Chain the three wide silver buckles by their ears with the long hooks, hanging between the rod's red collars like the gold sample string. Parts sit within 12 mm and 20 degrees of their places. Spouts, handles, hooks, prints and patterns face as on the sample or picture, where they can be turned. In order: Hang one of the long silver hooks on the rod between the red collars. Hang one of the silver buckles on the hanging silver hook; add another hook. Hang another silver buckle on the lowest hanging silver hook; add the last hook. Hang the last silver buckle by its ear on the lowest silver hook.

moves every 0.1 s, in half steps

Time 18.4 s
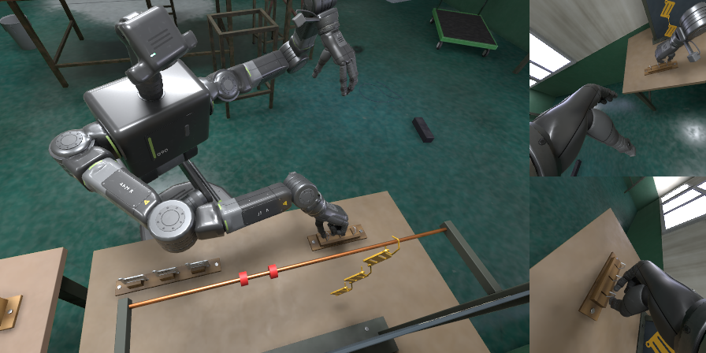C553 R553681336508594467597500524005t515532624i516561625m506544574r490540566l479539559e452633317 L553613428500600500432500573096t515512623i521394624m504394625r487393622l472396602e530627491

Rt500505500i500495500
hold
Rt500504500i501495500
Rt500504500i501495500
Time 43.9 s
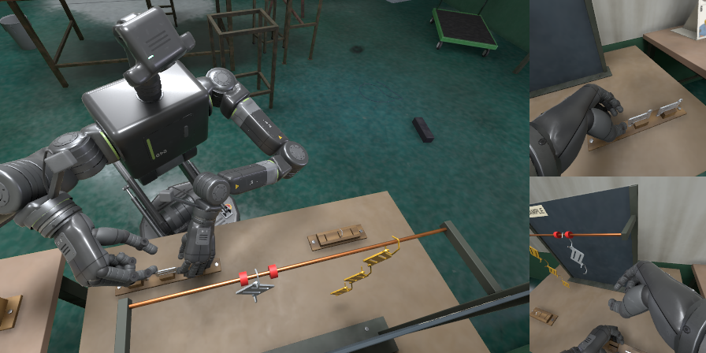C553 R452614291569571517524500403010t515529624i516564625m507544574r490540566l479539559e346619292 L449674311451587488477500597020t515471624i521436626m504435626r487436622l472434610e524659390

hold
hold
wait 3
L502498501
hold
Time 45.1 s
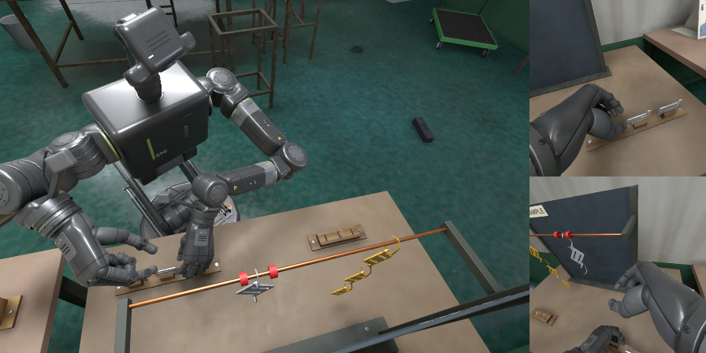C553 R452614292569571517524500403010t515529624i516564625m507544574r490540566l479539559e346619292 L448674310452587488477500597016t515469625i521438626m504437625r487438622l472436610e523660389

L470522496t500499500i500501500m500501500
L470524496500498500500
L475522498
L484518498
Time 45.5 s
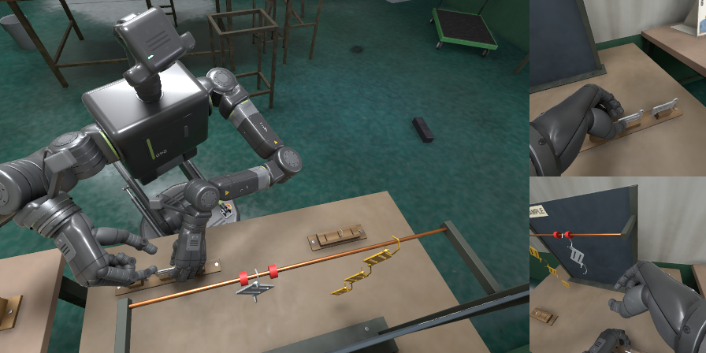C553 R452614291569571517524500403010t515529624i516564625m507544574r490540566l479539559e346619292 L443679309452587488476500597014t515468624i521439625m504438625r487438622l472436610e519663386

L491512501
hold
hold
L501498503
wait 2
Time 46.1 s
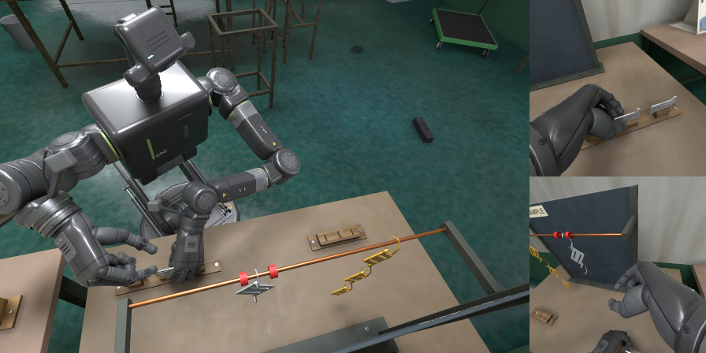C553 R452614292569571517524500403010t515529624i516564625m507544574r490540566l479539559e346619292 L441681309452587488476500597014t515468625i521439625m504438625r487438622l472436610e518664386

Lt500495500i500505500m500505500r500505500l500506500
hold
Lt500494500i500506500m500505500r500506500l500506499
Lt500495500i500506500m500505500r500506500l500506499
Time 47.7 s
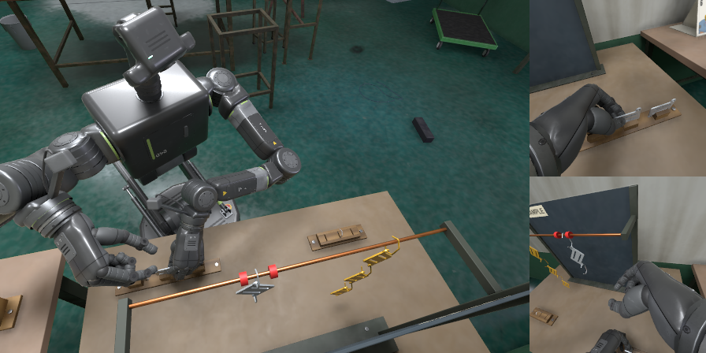C553 R452614291569571517524500403010t515529624i516564625m507544574r490540566l479539559e346619292 L442677309452587488476500597000t515460625i521447626m504447626r487453621l473451609e518663386

L540458514497500501500
L567464521
L592474528496500501500e561484562
L605478533494500500500
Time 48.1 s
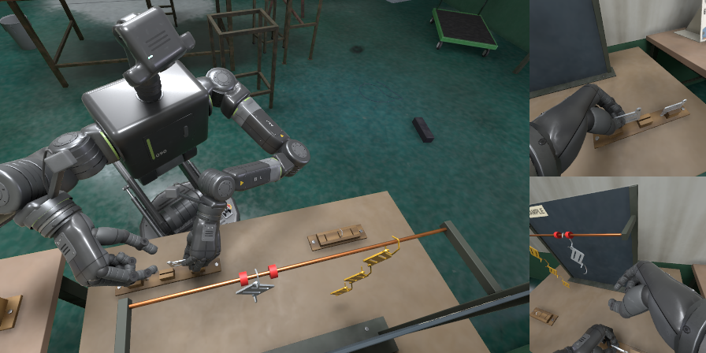C553 R452614292569571517524500403010t515529624i516564625m507544574r490540566l479539559e346619292 L455672313451586486475502597000t515460625i521447626m504447626r487453621l473451609e526660392

L613482535494498500500
L615482536494498500500
L615482536
L615482536494500498500
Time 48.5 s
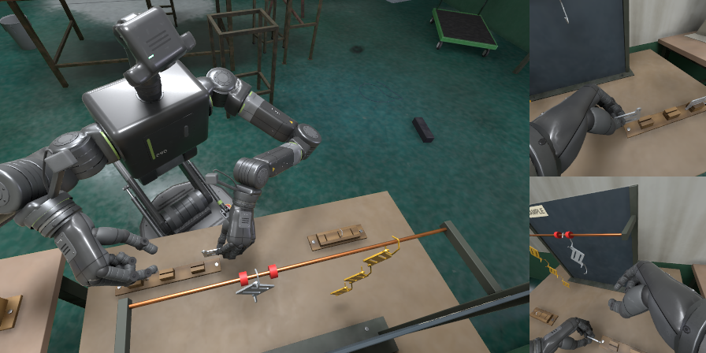C553 R452614292569571517524500403010t515529624i516564625m507544574r490540566l479539559e346619292 L477668319452586482474506597000t515460625i521447626m504447626r487453621l473451609e537658409

L615482536494500500500e538480592
L615484536494500500500e532478590
L615482536496498501500
L615482536496498501500
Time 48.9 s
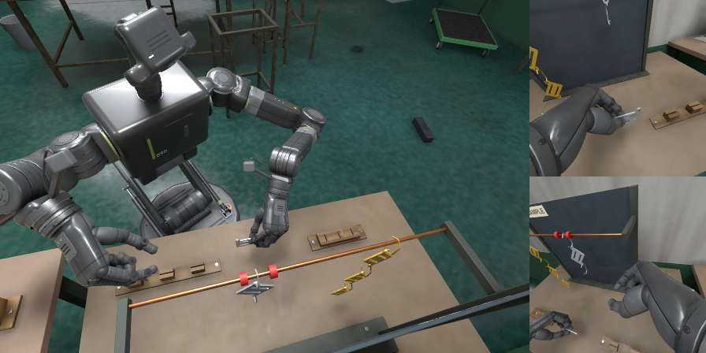C553 R452614292569571517524500403010t515529624i516564625m507544574r490540566l479539559e346619292 L499665325452585479474509596000t515460625i521447626m504447626r487453621l473451609e543654427

L615482534494498500500
L613482533494500500500
L613482533494500498500
L613482535494500498500
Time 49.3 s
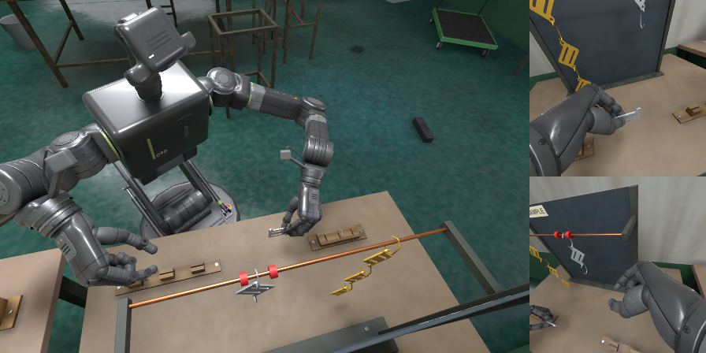C553 R452614292569571517524500403010t515529624i516564625m507544574r490540566l479539559e346619292 L521662331452584475473513596000t515460625i521447626m504447626r487453621l473451609e545651440

L610484537494498500500
L608486536492498499500
L601490538484500498500
L590496540477502498500e492508548
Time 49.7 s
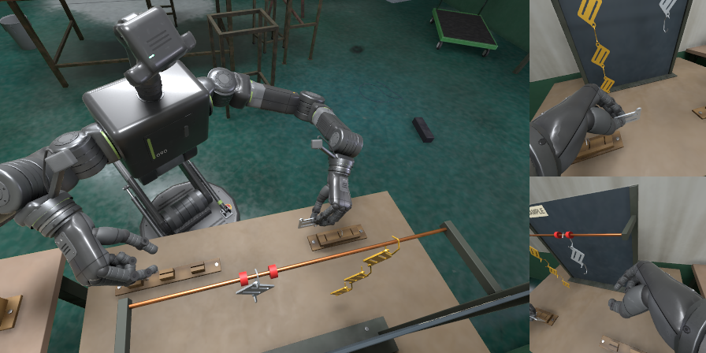C553 R452614292569571517524500403010t515529624i516564625m507544574r490540566l479539559e346619292 L541660338453582468473521594000t515460625i521447626m504447626r487453621l473451609e545651448

L578502542469502498500e486518552
L570504544463502497500e482526551
L564508542461502497500
L558510540465502498500
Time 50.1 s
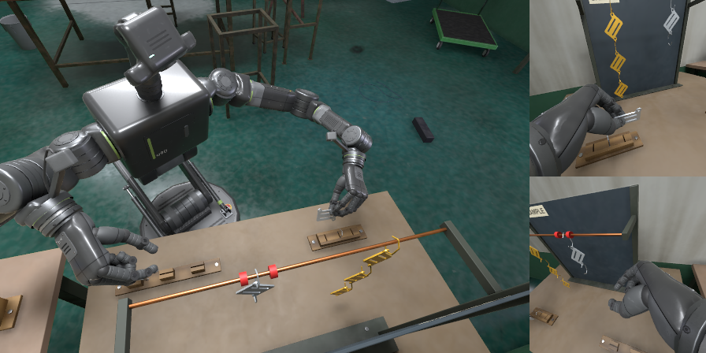C553 R452614292569571517524500403010t515529624i516564625m507544574r490540566l479539559e346619292 L553661344453575453475539588000t515460625i521447626m504447626r487453621l473451609e542655458

L545506529473500499500
L529504521482500498500
L511500510t500490497m500502499
L502498505496502499500
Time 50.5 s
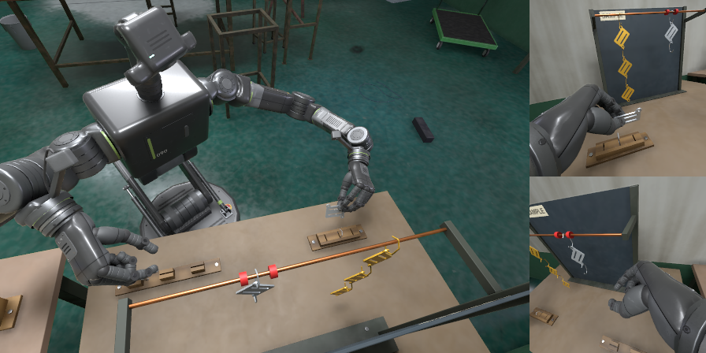C553 R452614292569571517524500403010t515529624i516564625m507544574r490540566l479539559e346619292 L560662348454568443475552582000t515460625i521447626m504446626r487453621l473451609e539660460

hold
hold
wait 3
L498498499
L496498499
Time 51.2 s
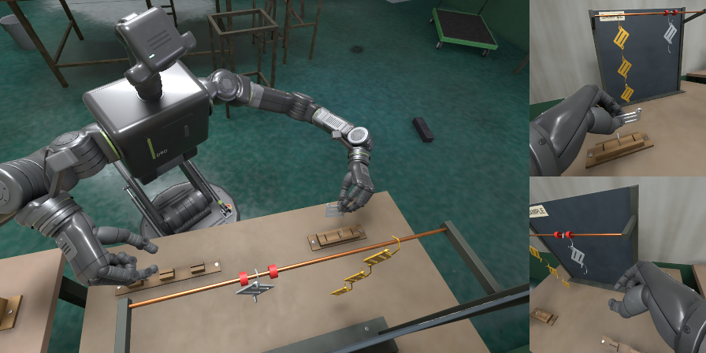C553 R452614292569571517524500403010t515529624i516564625m507544574r490540566l479539559e346619292 L560662348454568443476552582000t514460625i521447626m504446626r487453621l473451609e539660460

hold
hold
hold
L499508504497498501500
L499520504496496501500
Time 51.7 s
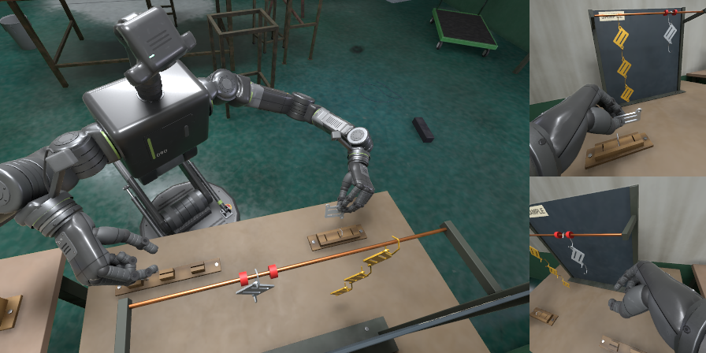C553 R452614292569571517524500403010t515529624i516564625m507544574r490540566l479539559e346619292 L560662348454568443475552582000t514460625i521447626m504446626r487453621l473451609e539661460

L498540506493494502500
L498552506491494501500
L497556501490494503500
L500546494493494502500
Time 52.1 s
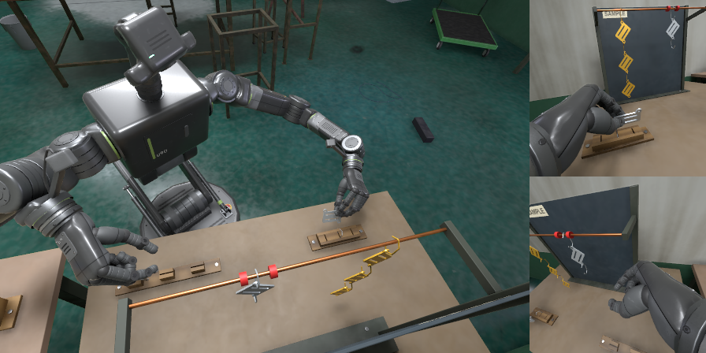C553 R452614292569571517524500403010t515529624i516564625m507544574r490540566l479539559e346619292 L560671349455564438472556578000t514460625i521447626m504446626r487453621l473451609e535667462

L502528488496496501500e493516489
L503512484
L502500484t502491497
L503492484
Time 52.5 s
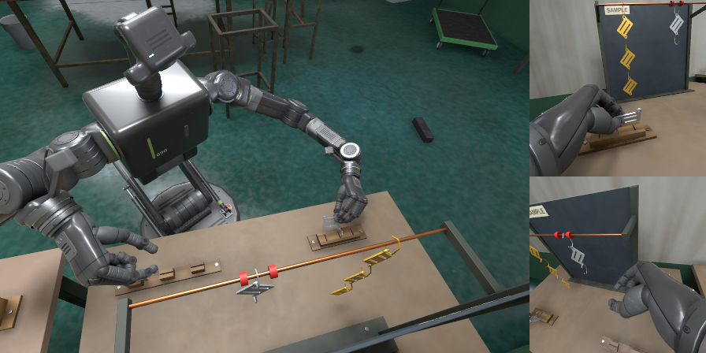C553 R452614292569571517524500403010t515529624i516564625m507544574r490540566l479539559e346619292 L560675346456563436470557576000t514460625i521447626m504446626r487453621l473451609e535669460

L503488486502500501500
L502486488506500502500
L502482488512500502500
L502478488518500504500
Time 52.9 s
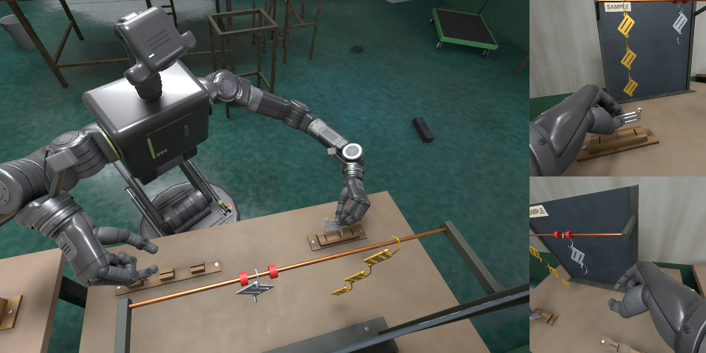C553 R452614292569571517524500403010t515529624i516564625m507544574r490540566l479539559e346619292 L561673343455564438470554578000t515460625i521447626m504446626r487453621l473451609e537667457

L502472488521500505500
L502466488525500509500
L504458489526500511500
L502452488525500513500
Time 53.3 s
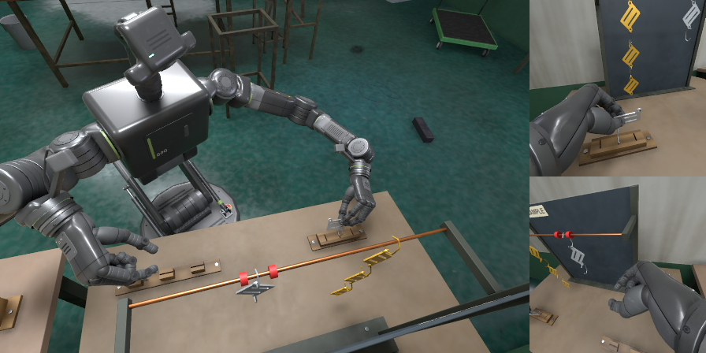C553 R452614292569571517524500403010t515529624i516564625m507544574r490540566l479539559e345619292 L562668341452571448467540586000t515460625i521447626m504446626r487453621l473451609e541659453

L487450483526500517500
L471450475524500521500
L448456467525498526500
L432458459525498530500
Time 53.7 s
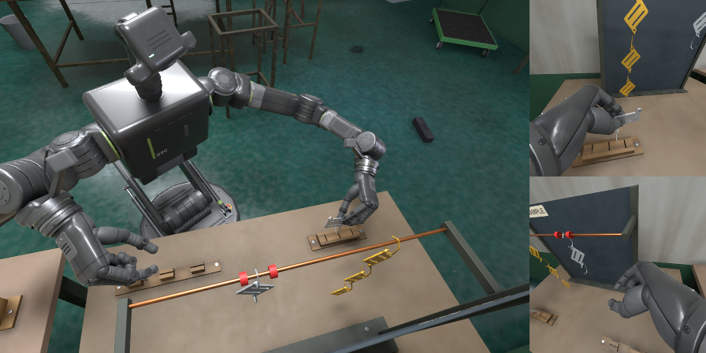C553 R452614292569571517524500403010t515529624i516564625m507544574r490540566l479539559e345619292 L558660338444571459464524590000t515460625i521447626m504446626r487453621l473451609e545652446

L422460456527496531500e512468453
L421460453527496533500e510468448
L420460455527494533500
L420462455527496533500
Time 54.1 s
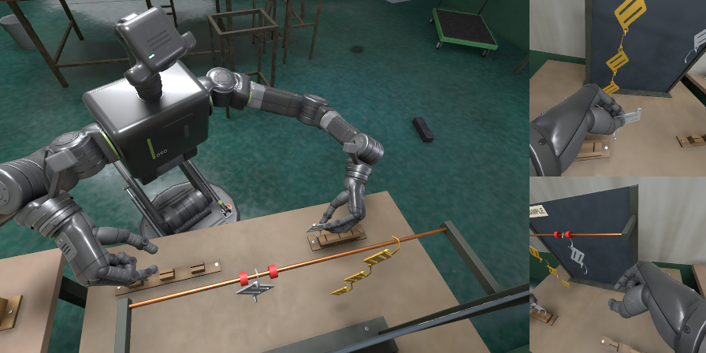C553 R452614292569571517524500403010t515529624i516564625m507544574r490540566l479539559e346619292 L542652328429563470459496591000t515460625i521447626m504446626r487453621l473451609e547646437

L422462456527496533500
L422462456527496533500
L422462458527494533500
L420462457527496531500
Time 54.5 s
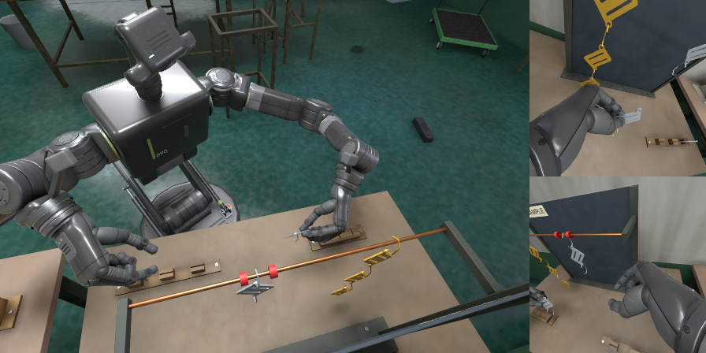C553 R452614292569571517524500403010t515529624i516564625m507544574r490540566l479539559e346619292 L526645320417551478460471587000t515460625i521447626m504446626r487453621l473451609e546642425

L422464456527496531500e489474435
L424464452525494530500e485474433
L430470446524492529500e482476432
L435472439522490527500
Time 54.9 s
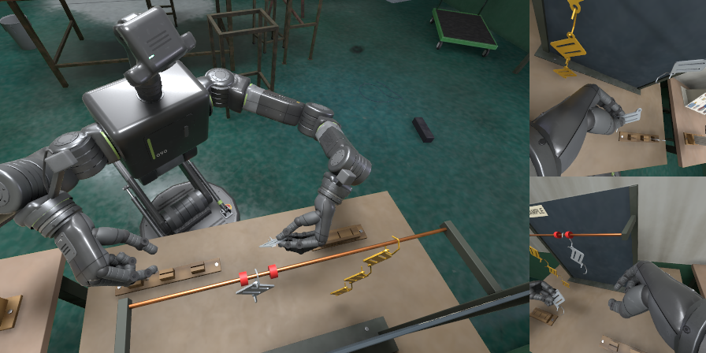C553 R452614292569571517524500403010t515529624i516564625m507544574r490540566l479539559e346619292 L512638310409537483465449579000t515460625i521447626m504446626r487453621l473451609e544637412

L443480433521490524500
L449482433518490521500
L462488446513490517500
L475490464509492512500
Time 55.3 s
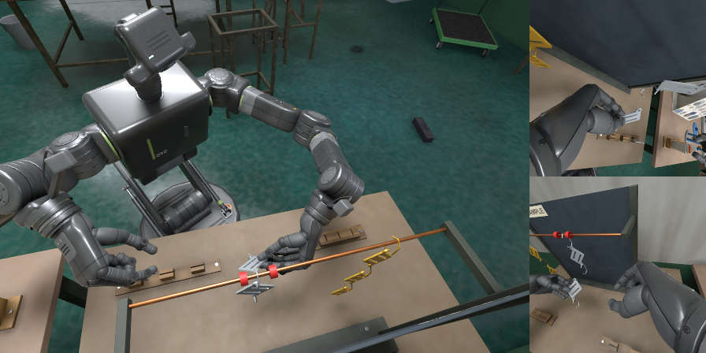C553 R452614291569571517524500403010t515529624i516564625m507544574r490540566l479539559e346619292 L501635298405526481469435569000t515460625i521447626m504446626r487453621l473451609e538634399

L489492483
hold
hold
L501498503
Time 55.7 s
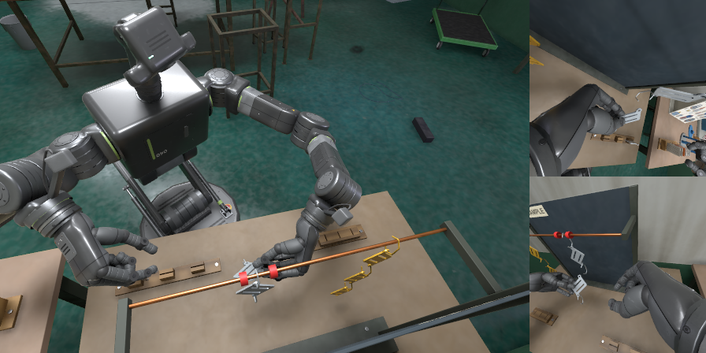C553 R452614292569571517524500403010t515529624i516564625m507544574r490540566l479539559e346619292 L500634295405524480469433568000t515460625i521447626m504446626r487453621l473451609e537634397

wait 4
L501496504
hold
hold
L501498504
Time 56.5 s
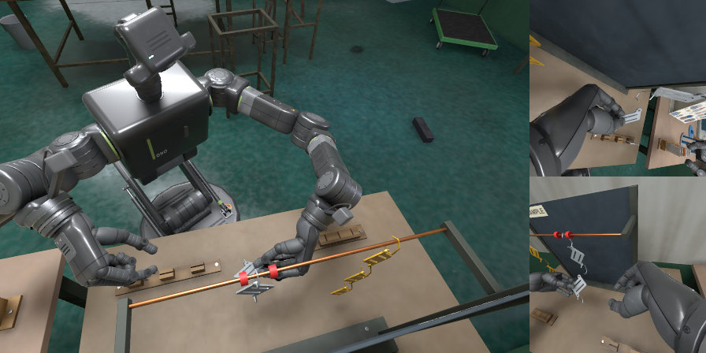C553 R452614292569571517524500403010t515529624i516564625m507544574r490540566l479539559e346619292 L500634295405524480469433568000t515460625i521447626m504446626r487453621l473451609e537634397

L501498503
L501500498499500502500
L501500490497502503500
L503502484
L504504482497502503500
